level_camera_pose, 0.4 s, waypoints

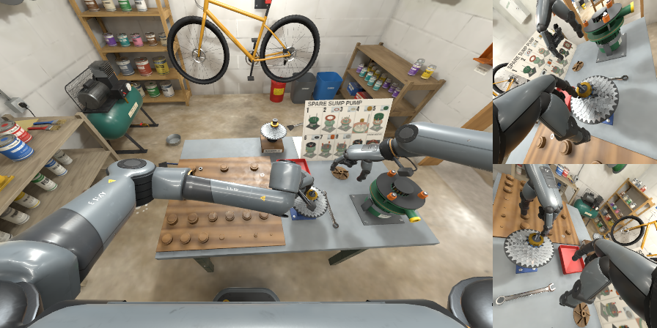R 358 499 377, 1 100 0, -80 1 61, 50, tips 16 1 124, 28 91 125, 6 44 75, -13 40 66. L 182 548 315, -1 100 0, -72 0 -69, 49, tips 17 -1 123, 27 -89 125, 6 -44 75, -13 -41 67. Base. Head 0 50. Camera 707, 0 77 64, 100 0 0
R589625344501600500420501561050t500500500i500500500m500500500r500500500 L546637329499600500428500431049t500500500i500500500m500500500r500500500 B500500500 E500500

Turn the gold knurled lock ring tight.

R590625344501600500420501561050t500501500 L553637327500600500427500431053i501491499r500500499 B500500499
